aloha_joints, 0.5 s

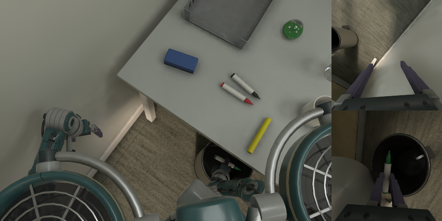R joints 28 5 -124 36 15 -52 55, 250 -218 417, 40 -41 -82, -67 49 -56, 17. L joints 62 47 -61 76 70 -93 23, 397 295 733, 0 0 -100, 0 100 0, 80. Torso joints 410. Camera 189 60 1605, 28 -5 -96, -17 -99 0
[1.084, 0.826, -1.057, 1.324, 1.223, -1.625, 0.404, 1.00, 0.486, 0.086, -2.166, 0.626, 0.268, -0.904, 0.952, 0.21, 0.410]

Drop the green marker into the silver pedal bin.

[1.085, 0.826, -1.057, 1.324, 1.223, -1.625, 0.404, 1.00, 0.480, 0.084, -2.167, 0.605, 0.261, -0.883, 0.955, 0.10, 0.410]
